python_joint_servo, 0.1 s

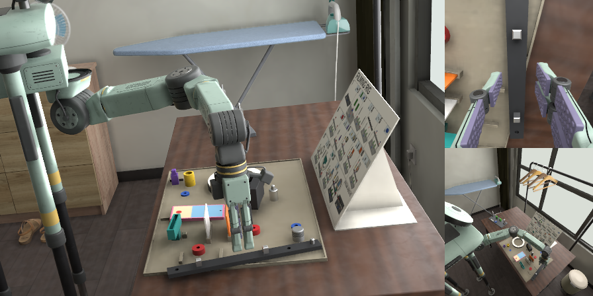R joints 28 101 95 66 77 85 -90, 536 -575 850, -1 -8 -100, -5 -100 8, 44. Torso joints 604. Base. Camera 315 -1636 1497, 18 91 -38, 97 -23 -11
arm.servo_j([0.481, 1.764, 1.663, 1.150, 1.347, 1.490, -1.571])
arm.gripper.move(0.044)
torso.move(0.604)
base.move(0.000, 0.000, 0.000)

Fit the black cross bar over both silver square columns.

arm.servo_j([0.482, 1.759, 1.665, 1.147, 1.349, 1.486, -1.569])
